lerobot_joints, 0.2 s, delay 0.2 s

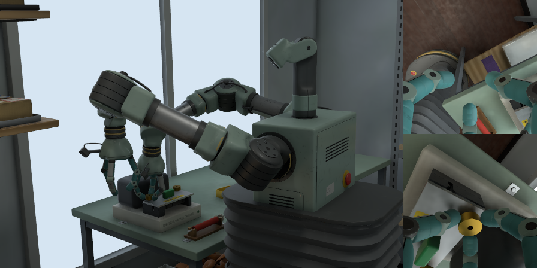R joints 107 3 -116 78 -104 84 -130, 572 9 106, 19 -9 -98, 98 -3 19, 27, tips 0 -21 145, 17 12 146, -19 12 147. L joints -53 146 52 98 -86 86 19, 506 213 196, 0 -1 -100, 99 -10 0, 42, tips 0 29 147, 25 -14 147, -25 -14 147. Torso joints 305. Base. Camera -575 1279 658, 58 -79 -20, -81 -59 -3
{"right_j1.pos": 106.9, "right_j2.pos": 2.6, "right_j3.pos": -116.1, "right_j4.pos": 78.1, "right_j5.pos": -104.2, "right_j6.pos": 84.0, "right_j7.pos": -130.1, "right_grip.pos": 19, "right_thumb_x.pos": 0.0, "right_thumb_y.pos": -20.6, "right_thumb_z.pos": 144.9, "right_index_x.pos": 17.5, "right_index_y.pos": 12.4, "right_index_z.pos": 145.9, "right_middle_x.pos": -19.4, "right_middle_y.pos": 11.6, "right_middle_z.pos": 147.2, "left_j1.pos": -53.0, "left_j2.pos": 146.1, "left_j3.pos": 51.8, "left_j4.pos": 98.1, "left_j5.pos": -86.2, "left_j6.pos": 85.8, "left_j7.pos": 18.7, "left_grip.pos": 29, "left_thumb_x.pos": 0.0, "left_thumb_y.pos": 28.9, "left_thumb_z.pos": 146.7, "left_index_x.pos": 24.8, "left_index_y.pos": -14.2, "left_index_z.pos": 146.9, "left_middle_x.pos": -24.9, "left_middle_y.pos": -14.5, "left_middle_z.pos": 146.8, "t1.pos": 304.8, "forward.pos": 0.0, "left.pos": 0.0, "turn_left.pos": 0.0}

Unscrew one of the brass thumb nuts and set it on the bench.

{"right_j1.pos": 104.8, "right_j2.pos": 3.6, "right_j3.pos": -111.2, "right_j4.pos": 77.9, "right_j5.pos": -109.8, "right_j6.pos": 89.9, "right_j7.pos": -71.3, "right_grip.pos": 20, "right_thumb_x.pos": 0.0, "right_thumb_y.pos": -20.2, "right_thumb_z.pos": 144.6, "right_index_x.pos": 19.0, "right_index_y.pos": 12.5, "right_index_z.pos": 145.9, "right_middle_x.pos": -21.0, "right_middle_y.pos": 12.2, "right_middle_z.pos": 147.2, "left_j1.pos": -53.0, "left_j2.pos": 146.1, "left_j3.pos": 51.8, "left_j4.pos": 98.1, "left_j5.pos": -86.1, "left_j6.pos": 85.9, "left_j7.pos": 18.6, "left_grip.pos": 30, "left_thumb_x.pos": 0.0, "left_thumb_y.pos": 28.6, "left_thumb_z.pos": 146.7, "left_index_x.pos": 25.2, "left_index_y.pos": -14.3, "left_index_z.pos": 147.0, "left_middle_x.pos": -25.0, "left_middle_y.pos": -14.1, "left_middle_z.pos": 147.0, "t1.pos": 304.6, "forward.pos": 0.0, "left.pos": -0.1, "turn_left.pos": 0.0}
